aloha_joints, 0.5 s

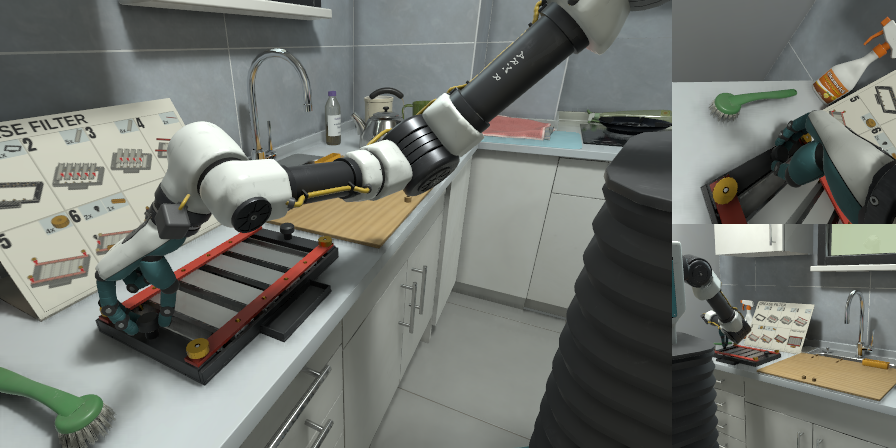R joints 14 40 84 16 -68 40, 485 -553 51, 0 0 -100, 76 -65 0, 21, tips 15 28 124, 24 63 126, 7 64 126, -10 43 56, -22 42 51. Torso joints 356. Base. Camera 605 -113 359, -67 -61 -43, -67 74 -2
[0.240, 0.706, 1.472, 0.288, -1.189, 0.700, 0.22, 0.015, 0.028, 0.124, 0.024, 0.063, 0.126, 0.007, 0.064, 0.126, -0.010, 0.043, 0.056, -0.022, 0.042, 0.051, 0.356, 0.000, 0.000, 0.000]

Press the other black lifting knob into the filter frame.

[0.244, 0.710, 1.473, 0.292, -1.192, 0.699, 0.39, 0.015, 0.020, 0.124, 0.024, 0.072, 0.125, 0.007, 0.073, 0.126, -0.010, 0.041, 0.062, -0.021, 0.040, 0.056, 0.356, 0.000, 0.000, 0.000]
